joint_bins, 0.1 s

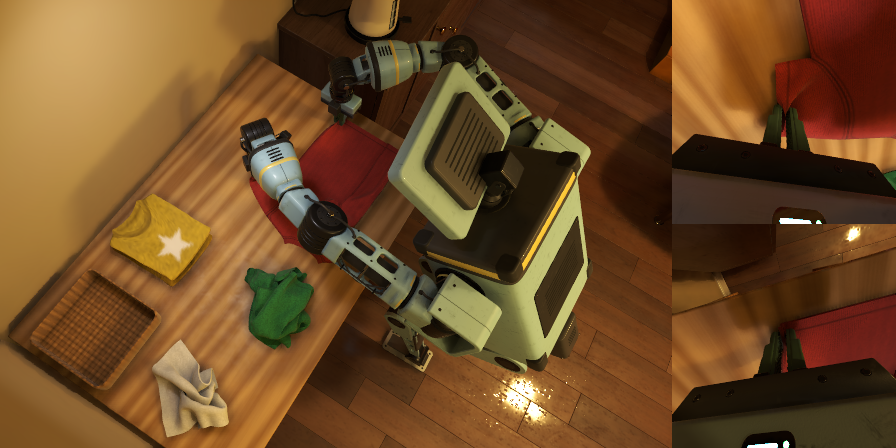R joints 133 24 -107 72 -76 82 -45, 614 -162 14, -7 0 -100, -100 0 7, 9. L joints 131 4 -114 37 112 -85 -92, 685 133 14, -6 4 -100, -85 52 7, 8. Torso joints 282. Base. Camera 233 669 1412, 13 -36 -92, -82 -56 10

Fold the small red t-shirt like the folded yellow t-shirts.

128 128 126 130 129 126 129 15 128 129 128 129 128 129 128 13 129 128 128 128
